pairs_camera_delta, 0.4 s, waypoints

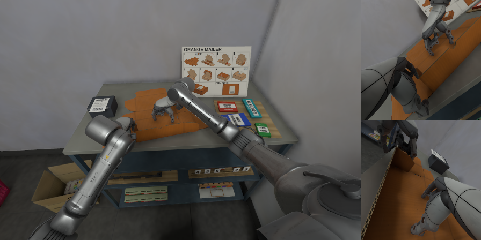R -92 -2 802, 0 71 70, -98 -14 14, 53, tips 11 3 134, 14 96 135, 7 47 79, -11 44 70. L -223 75 695, 0 63 78, -1 78 -63, 40, tips 13 -12 129, 16 -90 131, 6 -47 80, -11 -43 72. Base. Head -19 44. Camera 1409, 0 -73 -69

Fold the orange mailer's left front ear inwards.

R: position x=+2 y=+16 z=+12 rotation rx=-0.9 ry=+0.1 rz=-0.2 grip=+3 thumb thumb_x=+0 thumb_y=-1 thumb_z=+0 index index_x=+2 index_y=+4 index_z=+0 middle middle_x=+0 middle_y=+0 middle_z=-1 ring ring_x=+0 ring_y=+0 ring_z=+0 | L: position x=+44 y=-5 z=+7 rotation rx=+0.2 ry=+0.0 rz=+0.1 thumb thumb_x=+0 thumb_y=+0 thumb_z=+0 index index_x=+0 index_y=+0 index_z=+1 middle middle_x=+0 middle_y=+0 middle_z=+0 ring ring_x=+0 ring_y=+0 ring_z=+0 | base forward=+0 left=+0 turn_left=+0.0 | head pan=+0.1 tilt=+0.0
